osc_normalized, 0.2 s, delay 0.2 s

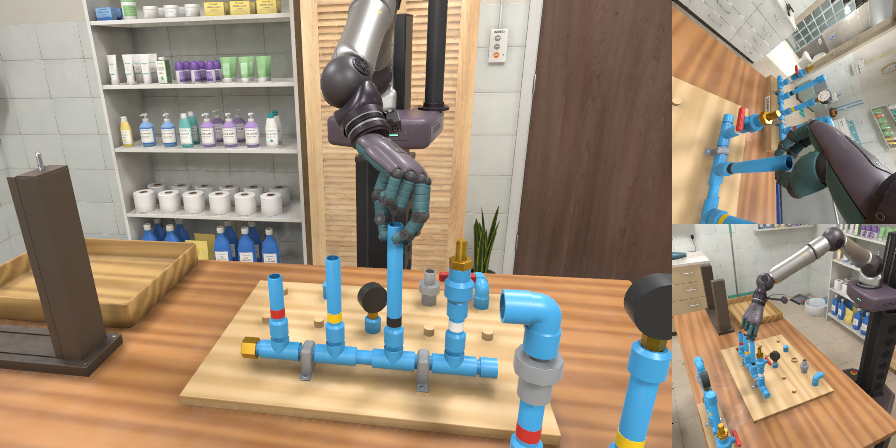R 755 250 997, 32 -6 -94, 32 95 5, 11, tips 12 34 123, 25 62 125, 5 58 124, -10 43 56, -22 42 51. Base. Camera 1358 402 1243, -87 -35 -35, -36 93 -3

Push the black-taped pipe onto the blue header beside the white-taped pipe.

[-0.005, -0.002, 0.006, 0.000, 0.000, 0.000, 1.00, -0.006, -0.033, 0.010, 0.006, 0.009, 0.001, 0.004, 0.011, 0.004, 0.000, 0.000, 0.000, 0.000, 0.000, 0.000, 0.000, 0.000, 0.000]
